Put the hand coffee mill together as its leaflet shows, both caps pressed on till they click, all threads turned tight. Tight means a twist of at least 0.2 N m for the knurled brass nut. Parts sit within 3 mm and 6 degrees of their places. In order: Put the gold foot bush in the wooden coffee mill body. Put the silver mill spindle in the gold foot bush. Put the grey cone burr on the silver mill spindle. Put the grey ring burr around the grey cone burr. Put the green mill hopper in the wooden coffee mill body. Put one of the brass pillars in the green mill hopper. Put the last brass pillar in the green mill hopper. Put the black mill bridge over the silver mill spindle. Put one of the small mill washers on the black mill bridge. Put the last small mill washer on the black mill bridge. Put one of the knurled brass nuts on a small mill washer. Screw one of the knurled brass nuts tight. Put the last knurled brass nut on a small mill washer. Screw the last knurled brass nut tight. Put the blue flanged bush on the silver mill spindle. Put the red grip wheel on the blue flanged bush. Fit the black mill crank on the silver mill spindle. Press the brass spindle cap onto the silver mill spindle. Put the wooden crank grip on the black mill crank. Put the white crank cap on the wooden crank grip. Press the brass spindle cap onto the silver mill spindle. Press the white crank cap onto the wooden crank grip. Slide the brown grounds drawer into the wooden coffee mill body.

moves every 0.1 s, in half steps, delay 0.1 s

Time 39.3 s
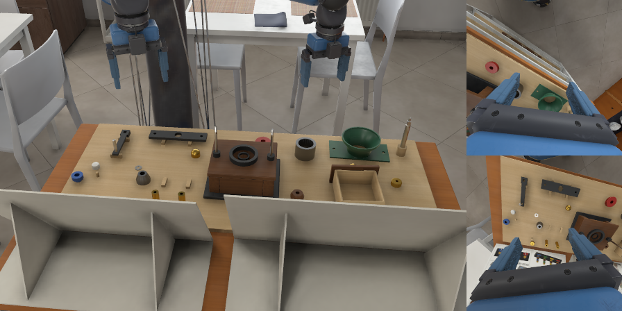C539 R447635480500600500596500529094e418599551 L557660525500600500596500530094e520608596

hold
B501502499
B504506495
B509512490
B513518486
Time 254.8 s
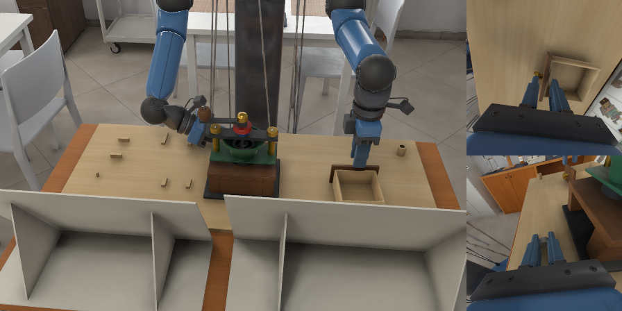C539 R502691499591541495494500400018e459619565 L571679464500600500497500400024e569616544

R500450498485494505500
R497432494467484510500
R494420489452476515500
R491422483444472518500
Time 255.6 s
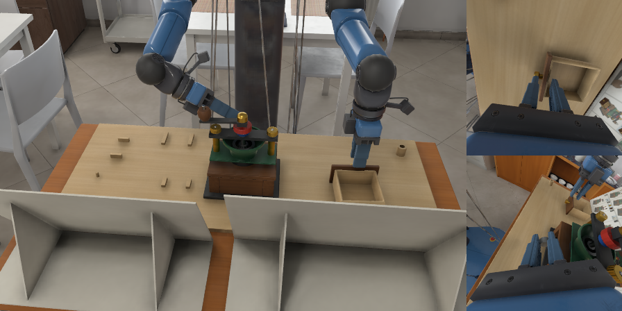C539 R499665494583556493531444423018e461620576 L571679464500600500497500400024e569616544

R485454474447462520500
R484458476449460521500
R484460476449460521500
R483464475451458521500
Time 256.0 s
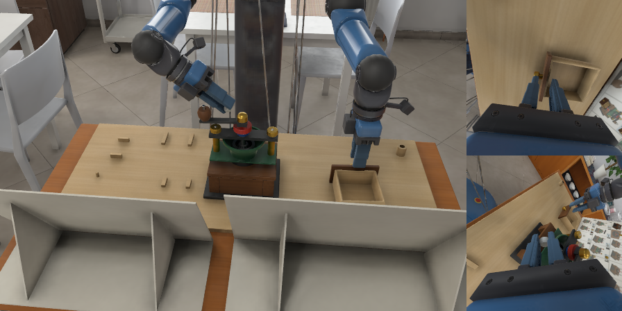C539 R495655488575565491559427464018e460620572 L571678464500600500497500400024e569616544

R483466475451456523500
R481466475453456522500
R482468477455454522500
R481470475456452524500
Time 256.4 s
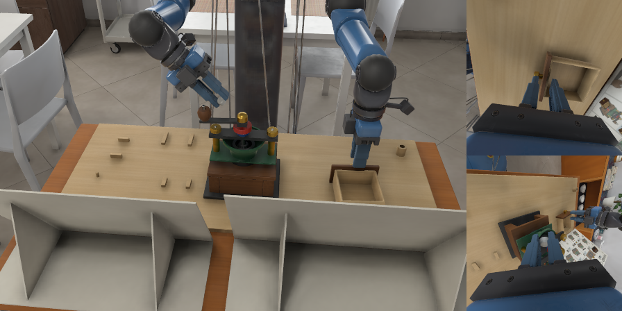C539 R492648483568573490573432507018e460619568 L571679464500600500497500400024e569616544

R481472473457452524500
R479472473459450523500
R479474471461448523500
R478476469461448523500
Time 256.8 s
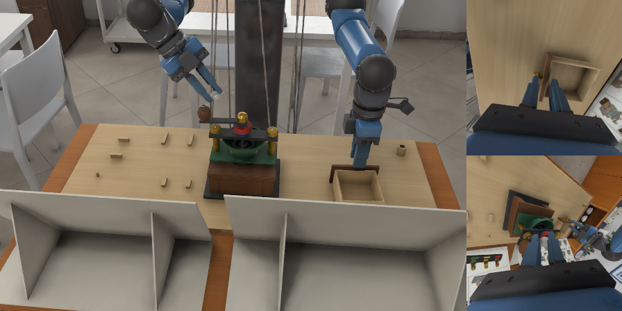C539 R487642477558580488572456554018e459618561 L571679464500600500497500400024e569616544

R476480470464448525500
R477490472468450524500
R481500475473454521500
R489512484482470513500
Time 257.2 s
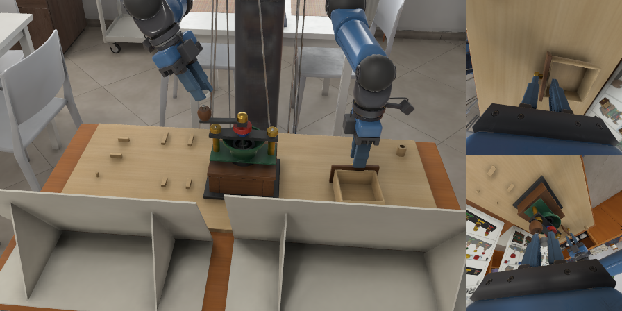C539 R482638471548587487548486587018e459616553 L571679464500600500497500400024e569616544

R497520494491486508500
R500516502496494503500
R500504502498498500500
hold
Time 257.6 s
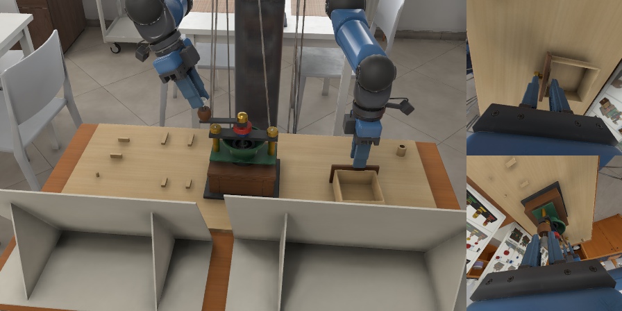C539 R481641469544589486535497594018e459615552 L571679464500600500497500400024e569616544

hold
hold
R502500500498500502500
R502502502496500503500
R502506502496500503500
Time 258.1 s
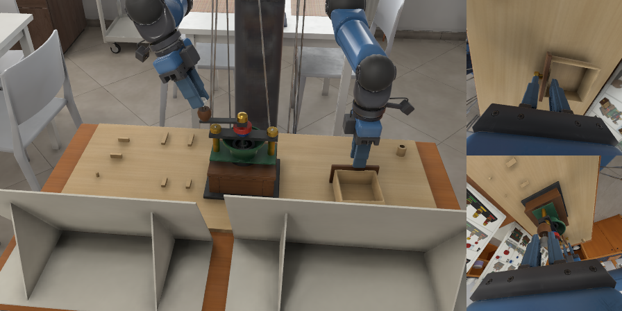C539 R481641469544589486535498594018e460616553 L571679464500600500497500400024e569616544

R500510502
R500508502
hold
hold
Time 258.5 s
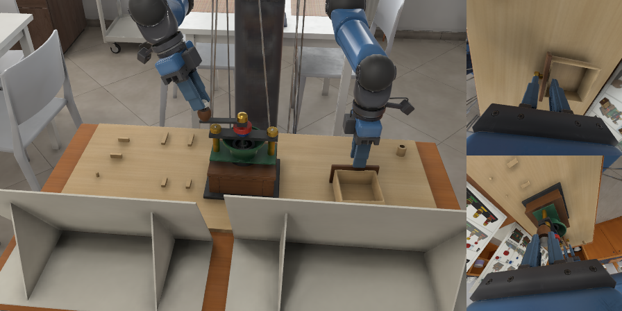C539 R481643469543589484535500594018e460616554 L571678464500600500497500400024e569616544

hold
R500502500
R500504500
hold
hold
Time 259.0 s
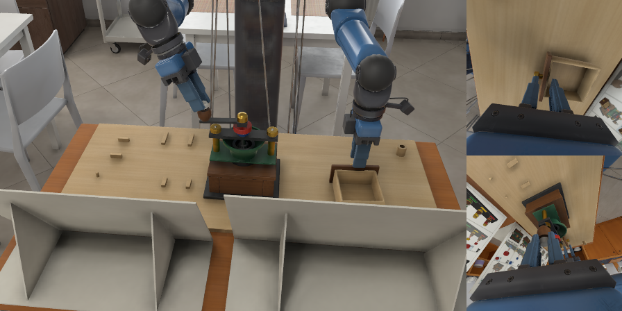C539 R481643469543589484535500594018e460616554 L571679464500600500497500400024e569616544

R500500500502500500514
hold
hold
hold
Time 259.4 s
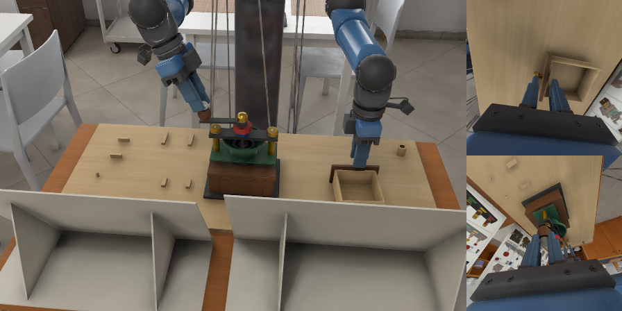C539 R481644469543589485535499594022e460616554 L571679464500600500497500400024e569616544

hold
R500490502500502498500
R500478502499504496500
R502474500504514487500
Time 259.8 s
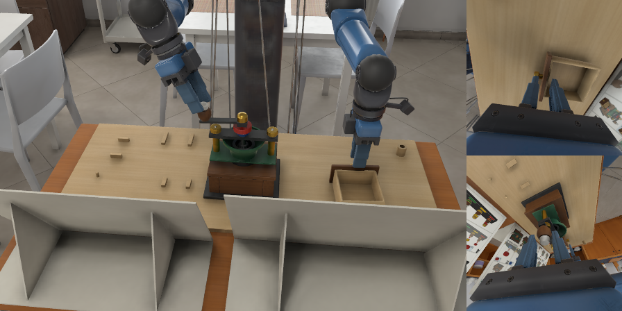C539 R481643469543589485535499594032e460616554 L571679464500600500497500400024e569616544

R502480498508526474500
R502484500512534465500
R500486500515540459500
R498488500519540456500
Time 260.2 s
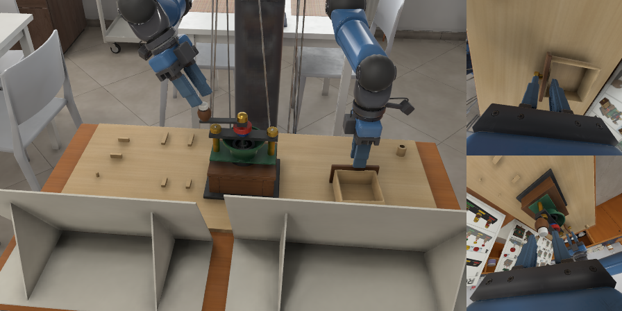C539 R482638469555581481550487586032e458616555 L571679464500600500497500400024e569616544

R496492503522538453538
R494496501524534453500
R492498501524532453500
R490500504526530451500
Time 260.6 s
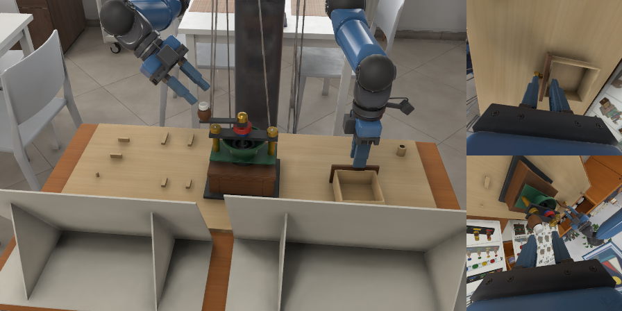C539 R481636469573563474562454564032e456618560 L571678464500600500497500400024e569616544

R489502504530528450500
R487506504532524450500
R487508504532520450500
R483514507534516449500
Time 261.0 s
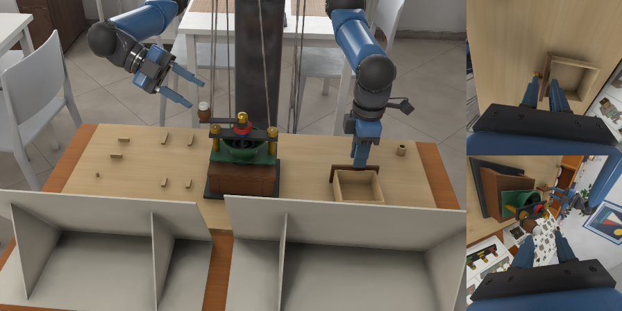C539 R479637469587538468549421537049e455618564 L571678464500600500497500400024e569616544

R479520510534512449500
R481528509532508452500
R488538510529506458500
R503532504521504472500
